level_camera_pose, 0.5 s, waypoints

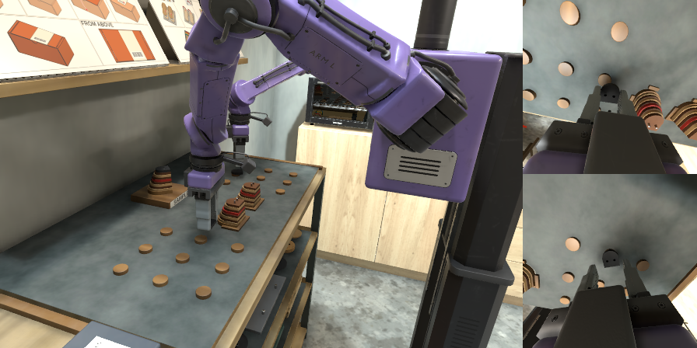R -57 378 1111, 0 100 0, -18 0 98, 47. L -102 382 707, 0 100 0, 21 0 98, 33. Base. Camera 443, 2 36 93, 100 -4 0
R486595528500600500482500598047 L474595427500600500521500598033 B500500500

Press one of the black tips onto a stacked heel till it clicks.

L485582446500600500533500594023
